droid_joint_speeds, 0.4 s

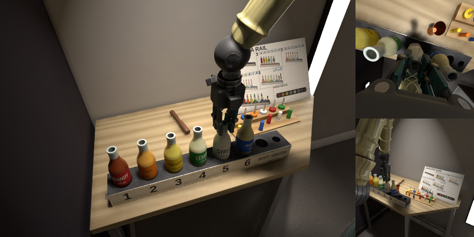R joints 150 8 21 128 -36 -30 65, 566 -97 195, 3 0 -100, -30 -95 -1, 25. Torso joints 603. Camera 208 276 623, 68 -40 -61, -55 -84 -6

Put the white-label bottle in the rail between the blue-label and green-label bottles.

[0.09, 0.05, 0.03, -0.01, 0.05, -0.11, -0.04, 0.56, 0.000]
